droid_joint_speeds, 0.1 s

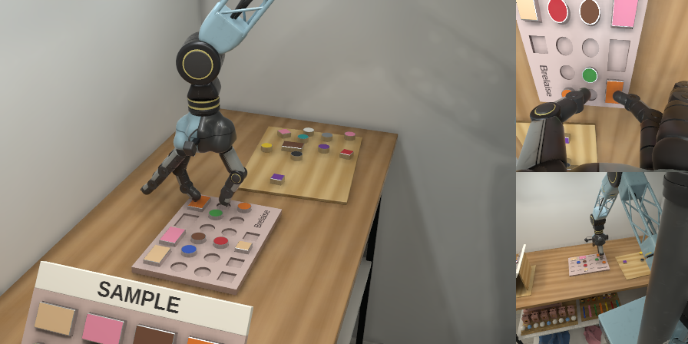R joints 4 50 4 93 -3 40 13, 765 -12 45, -5 1 -100, 98 -21 -5, 38, tips 0 -32 176, 30 122 160, 0 29 176, -30 124 157. Torso joints 533. Camera 583 1146 694, 7 -89 -46, -100 -9 3

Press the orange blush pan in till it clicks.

[0.00, -0.11, 0.00, 0.03, 0.01, 0.07, 0.00, 0.77, 0.000, 0.000, 0.000, 0.000, 0.000, 0.000, 0.000, -0.010, -0.008, 0.000, 0.000, 0.000, 0.000]
